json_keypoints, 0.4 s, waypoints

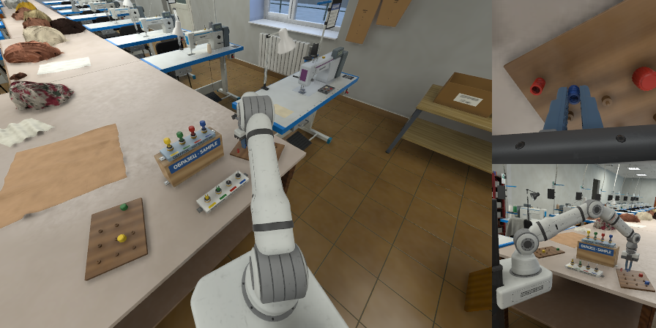R 704 -248 44, 0 0 -100, 30 -95 0, 13. Base. Camera -5 113 730, 61 -32 -73, -46 -89 0
{"arm": {"points": [704.2, -247.4, 164.2, 698.7, -231.9, 44.2, 708.7, -263.6, 44.2]}, "base": [0.0, 0.0, 0.000]}

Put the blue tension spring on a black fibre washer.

{"arm": {"points": [664.8, -219.4, 214.2, 660.4, -206.7, 94.2, 668.6, -232.7, 94.3]}, "base": [0.2, 0.0, 0.000]}
